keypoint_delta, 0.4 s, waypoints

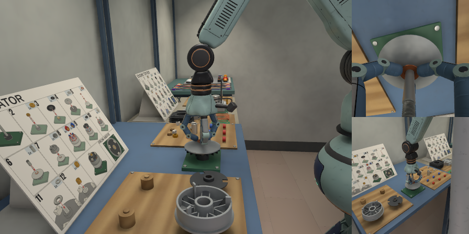R 67 283 709, 0 100 1, -81 1 -58, 24, tips 0 -22 132, 17 10 132, -17 9 132. Base. Camera 342, -1 27 96, 100 4 0

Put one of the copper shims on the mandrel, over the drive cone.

R500504500507500504494500496t500495500i504502500m496503500
